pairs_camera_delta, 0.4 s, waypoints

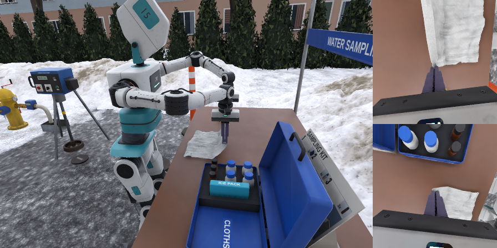R 195 87 1108, 6 91 42, -98 -3 20, 2. L 254 -32 1360, 5 91 42, -98 -4 20, 2. Base. Camera 667, -5 -91 -42

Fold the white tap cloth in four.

R: position x=-41 y=-10 z=+9 rotation rx=+0.1 ry=+0.5 rz=+1.0 grip=+1 | L: position x=-38 y=-9 z=+9 rotation rx=+0.0 ry=+0.7 rz=+0.6 grip=+1 | base forward=+0 left=+0 turn_left=+0.0
